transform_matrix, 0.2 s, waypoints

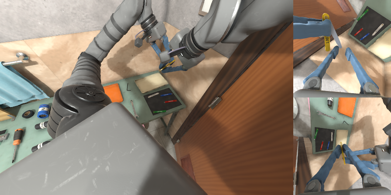R 368 264 391, 14 59 -80, -4 81 59, 3. L 448 301 371, 30 -49 -82, 12 87 -48, 24. Camera 72 55 638, 42 45 -79, 73 -68 0
right matrix: -0.989 -0.042 0.141 0.368 0.050 0.807 0.589 0.264 -0.138 0.590 -0.796 0.391; gripper: 0.003
left matrix: -0.946 0.119 0.302 0.448 -0.046 0.872 -0.488 0.301 -0.322 -0.475 -0.819 0.371; gripper: 0.024

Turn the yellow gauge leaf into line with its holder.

right matrix: -0.989 -0.041 0.144 0.368 0.052 0.808 0.587 0.264 -0.140 0.588 -0.797 0.391; gripper: 0.000
left matrix: -0.946 0.119 0.301 0.412 -0.044 0.874 -0.484 0.319 -0.320 -0.472 -0.822 0.344
